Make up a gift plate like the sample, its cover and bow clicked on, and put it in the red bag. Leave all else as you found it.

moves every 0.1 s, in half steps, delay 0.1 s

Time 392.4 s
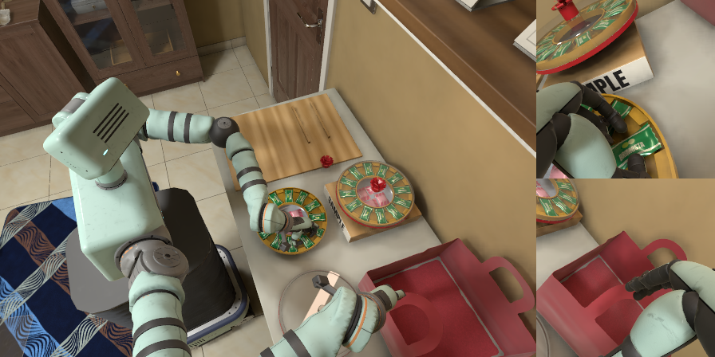C557 R546678283500600500590500543081t513490603i518589604m503590605e462636235 L519731340518595475419500441017t514482591i514442592m506463557e459680404

Lt500499500m500500504
R490512504500496500500t500505501i500495501m500494500 Lm500500504
R478538509500488500500t500511501i500489501m500489500 Lm500500503
R466562513500482500500i500488501m500488500 L498486514502502502500t500499500
R458578515500476500500t500513500i500488500m500488500 L501470538504506502500
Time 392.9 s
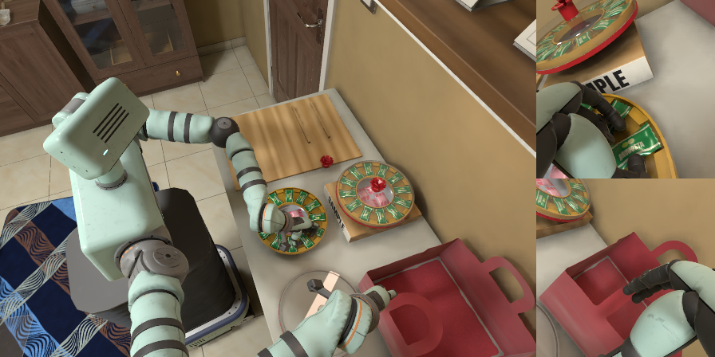C557 R543685284500600500587500549073t513496605i518581606m503582605e460636235 L519731340518595475419500442017t514482590i514440592m506463561e459680404

R452588517500474500500t500512500i500489500m500488500 L504464566506510504500m500500501
R452592519500472500500t500512500i500489500m500488500 L506472592508512506500
R454590519500472500500t500505500i500498500m500498500 L513478606510512508500
R458586517500476500500t501516498i500491499m500495499 L517480612510514508500
R462578513500478500500t500503500i500497500m500497500 L523480609510514506500
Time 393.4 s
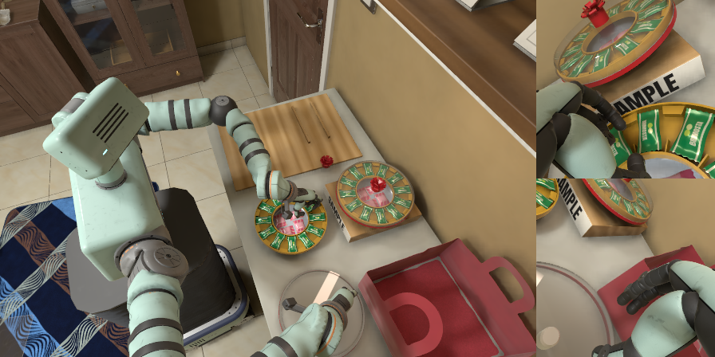C557 R531710288501600500572499569045t513511605i518568606m503569605e459636234 L521724363511597480413500450017t514481591i514440592m506463562e457675421

R468566513500480500500t500509499i500493499m500495499 L533480605512514506500
R478546507500488500500t501518495i500486497m500490498 L541480601512514506500
R490520502t500497500i500501500m500499500 L544482593512512504500
R496500502 L542482583510512504500
L536484571508510504500e496488506
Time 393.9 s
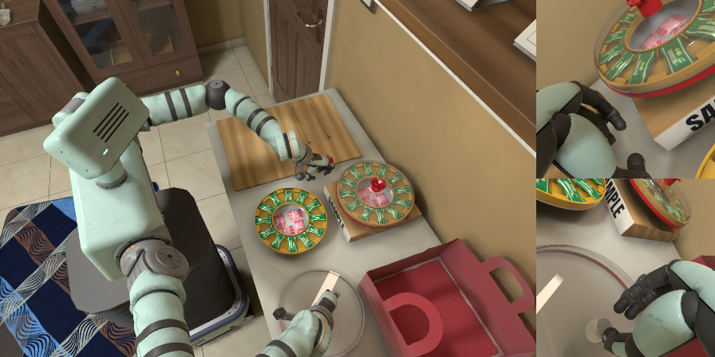C557 R526724290501600501563499577019t513527602i518556604m504561604e463640234 L531720389504599489408500461017t514481591i514440592m506463562e452673436

L523488549506506502500
L507492522504504500500
L498496506
hold
hold
hold
